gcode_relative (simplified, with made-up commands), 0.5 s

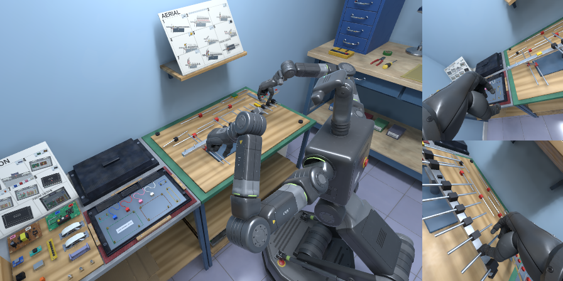R 526 -259 968, 1 0 -100, 95 30 1, 18, tips 15 24 124, 15 70 125, 7 43 74, -10 40 66, -21 39 59. L 359 360 1123, 10 0 -99, -99 -10 -10, 15, tips 15 -26 124, 16 -68 125, 6 -44 74, -10 -40 66, -22 -40 60. Base. Camera -60 848 1739, 52 -55 -66, -76 -64 -6

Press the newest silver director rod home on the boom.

T1 G91 G1 X-1.0 Y1.9 Z-14.2 A0.0 B-0.1 C0.0 S17.4
T2 G91 G1 X-2.4 Y0.8 Z0.6 A0.0 B0.0 C0.0 S14.8
